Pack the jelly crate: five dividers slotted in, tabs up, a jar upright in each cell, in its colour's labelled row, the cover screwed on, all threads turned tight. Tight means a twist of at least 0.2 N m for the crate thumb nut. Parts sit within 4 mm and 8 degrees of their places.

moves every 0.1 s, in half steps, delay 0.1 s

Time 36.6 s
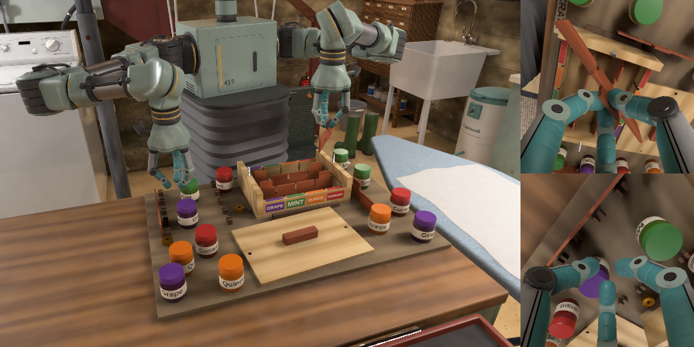C528 R445609447500600501588500548018t500483647i514509646m486508646e379558460 L540586481500600500595500468000t500508646i504495645m494495645e586547531

R449522487499532502500 L454486483500404500500e464488468
R476516497499518502500 L464514487500422500500e470510472
L475548491500444500500e481542478
L488588497499470502500e495572490
L494606501e501582498
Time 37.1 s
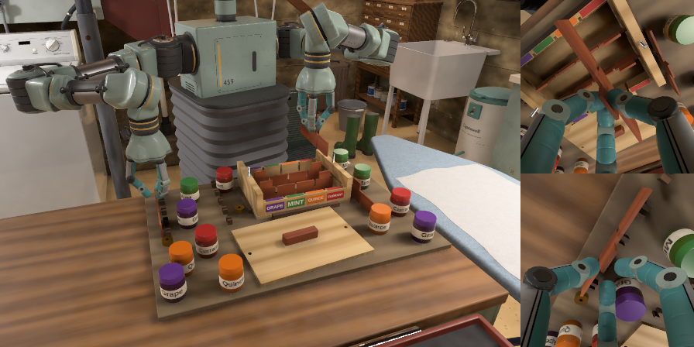C528 R436613444500600500595500531018t500483647i514509646m486508646e370558467 L531589477500600501596499528000t500508646i504495645m494495645e579547525

L500598504e504578505
L500572504498500499500
L500540504
hold
hold
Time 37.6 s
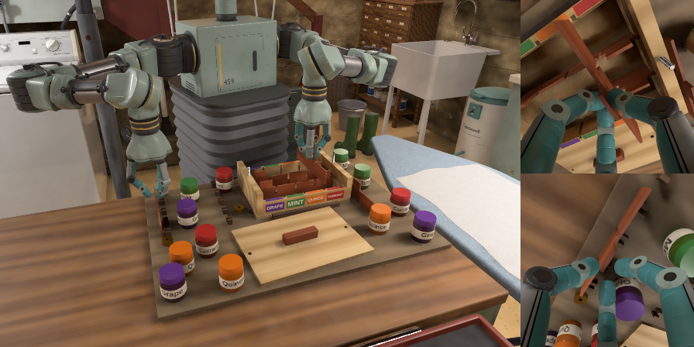C528 R436613444499600500595500531018t500483647i514509646m486508646e370558467 L530606477500600500595500531000t500508646i504495645m494495645e580562525

hold
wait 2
R505496503 L502496504
L504496505
R505496503
R502496504
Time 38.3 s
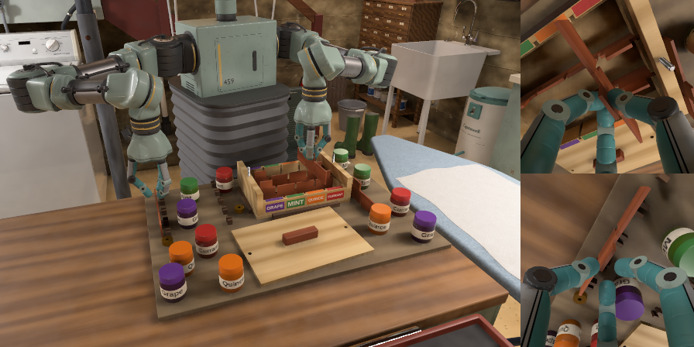C528 R437613444499600500595500531018t500483647i514509646m486508646e370558466 L531606477500600500595500531000t500508646i504495645m494495645e580562525

hold
hold
Rt500498499i502501500m498501500 L501502503503500499500
L501508503503502499500
L501512503504504498500
L501510503
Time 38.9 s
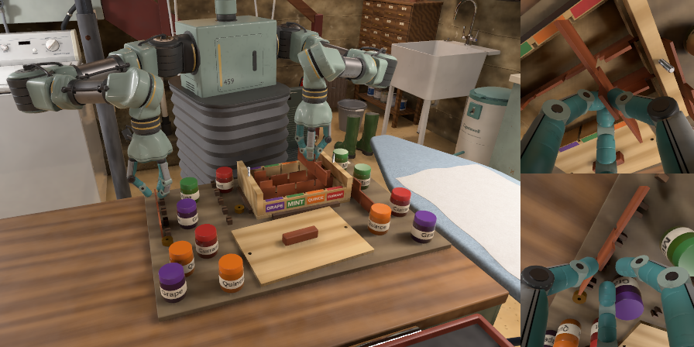C528 R437613444499600500595500531021t500481646i516510646m484509646e370558466 L531607477501600501595499530000t500508646i504495645m494495645e580562525

L501506503
hold
hold
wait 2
L498500503
L499502502
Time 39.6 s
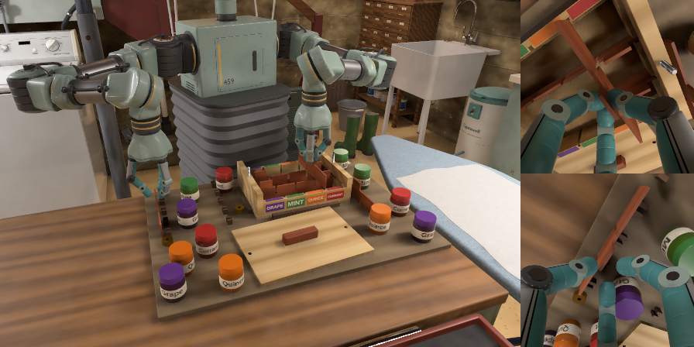C528 R437613444499600500595500531022t500481646i516510646m484509646e370558466 L531609477501600502596498529000t500508646i504495645m494495645e580563525

L501504503
L501506503
L501508506
L500506504
L501502503
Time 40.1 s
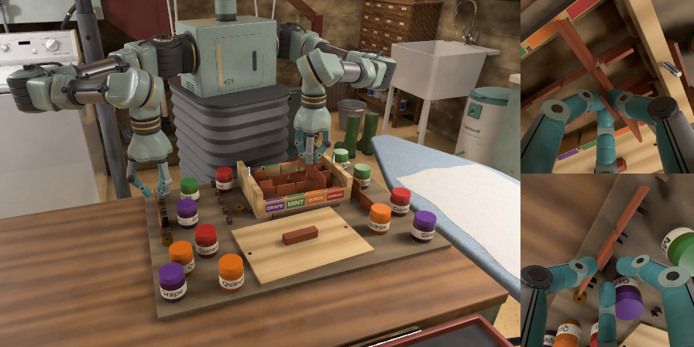C528 R437613444499600500595500531022t500481646i516510646m484509646e370558466 L531611477501600502596498529000t500508646i504495645m494495645e579564525

hold
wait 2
L500504504
L501512506498502499500
L501514506
L502512504
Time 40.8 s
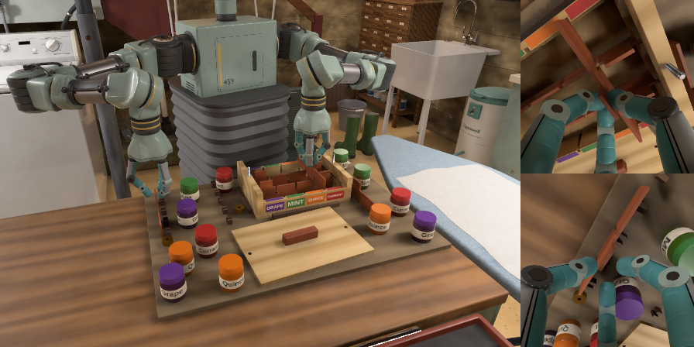C528 R437613444499600500595500531022t500481646i516510646m484509646e370558466 L531612478502600502596498529000t500508646i504495645m494495645e579565525

L501508503
L501508503
L501506503
L501506503
hold
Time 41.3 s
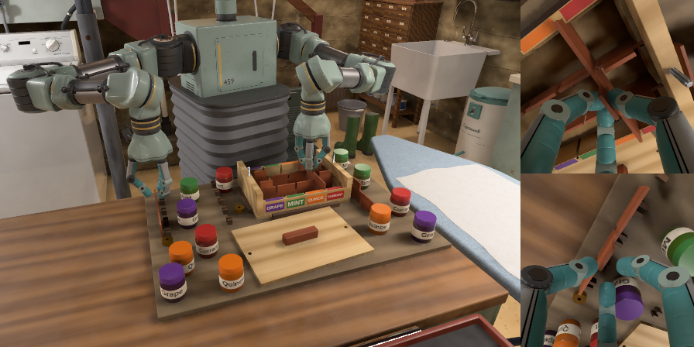C528 R437613444499600500595500531022t500481646i516510646m484509646e370558466 L531615478502600501596498529000t500508646i504495645m494495645e580567525

hold
hold
R501514506 L501504503
R501530506 L501510503
R501542506 L501516503
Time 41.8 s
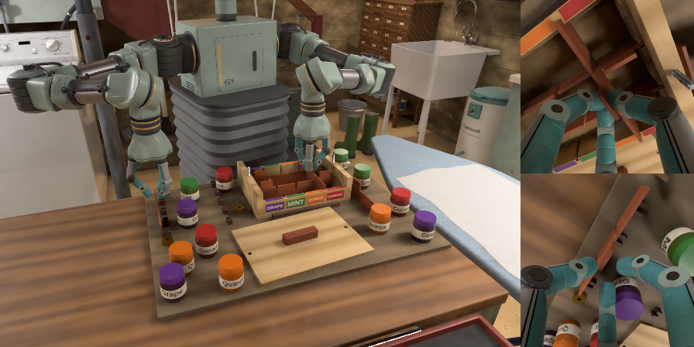C528 R437613444500600500595500531022t500481646i516510646m484509646e370558466 L531616478502600501596498529000t500508646i504495645m494495645e579568525

R501536503 L501516503
R501522503 L501510503
hold
hold
hold
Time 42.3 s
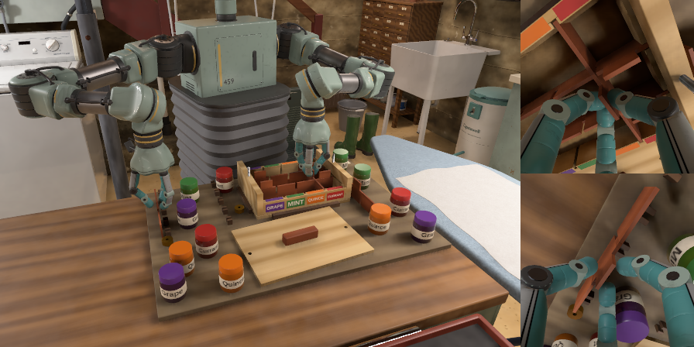C528 R437621445499600500595500531022t500481646i516510646m484509646e370561466 L531619477502600501596498529000t500508646i504495645m494495645e579570526

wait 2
R501496503500502500500t500504500i496497500m504498500 Lt500484491i482512486m517511487
L501498503t500500501i499500500m501500500
Rt500504500m504498500 Lt500501500i501499500m499499500
Rt500504500i496498500m504498500 L501498503t500502500i502499500m498499500
Rt500504500i496498500m504498500 Lt500503499i503499499m498499499
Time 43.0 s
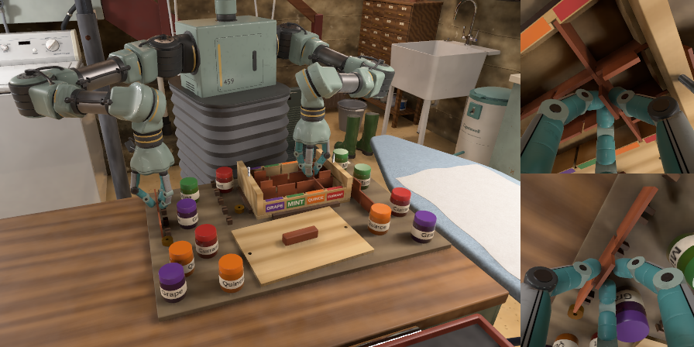C528 R437620445500600500595500531014t500485646i513507646m487507646e370561467 L531618477502600501596498529004t500511647i506493646m492493646e579570526

R501498503t500504500i496498500m504498500 L501494503t500506499i506498500m495498500
Rt500504500i496497500m504497500 L501474503t500507500i508498501m495499501
R501494503t500499500i495497500m504497500 L501450503t500504500i507499501m495499501
R501476503i500499500m505497500 L504426500500506500500
R501450503500498500500t500502499i498499499m502498499 L509416496500518500500m498500501
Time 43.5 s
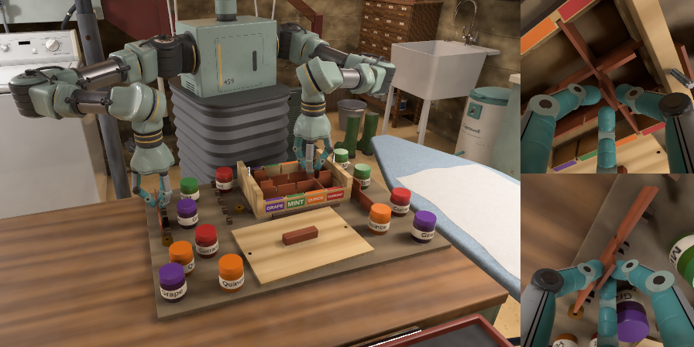C528 R437620445499600500595500531005t500487647i508505647m492505647e370561467 L531614477502600501596498528017t500517646i514491646m487492646e580567525

R504418505t500514494i485491490m514491490 L518434490500544500500
R514396509t500525486i472484477m526484477 L527462484499570502500
R541398517t500531479i465480465m534480465 L533490481499590502500
R573412527500500500500i467480466m533480466 L538500477499596502500
R600432537 L538506477500598500500
